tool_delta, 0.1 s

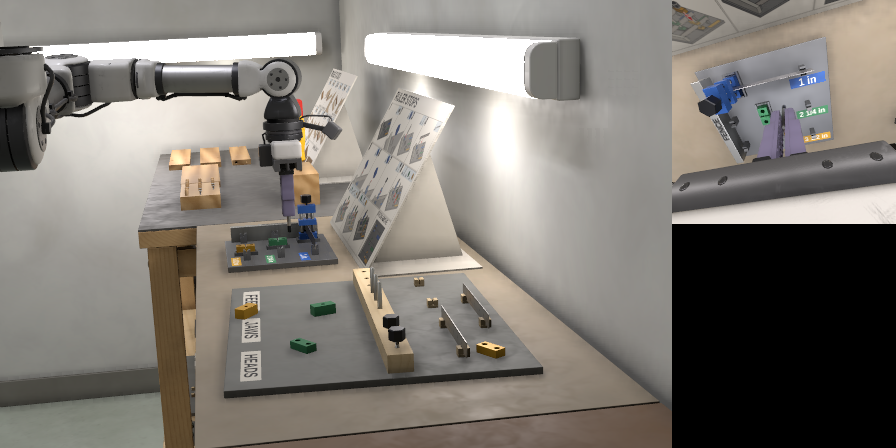R -98 316 1630, 0 100 -1, 13 -1 -99, 5. Base. Camera 404, -1 21 98, 100 5 0

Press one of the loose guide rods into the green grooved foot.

R491468507500500500495 B500500500
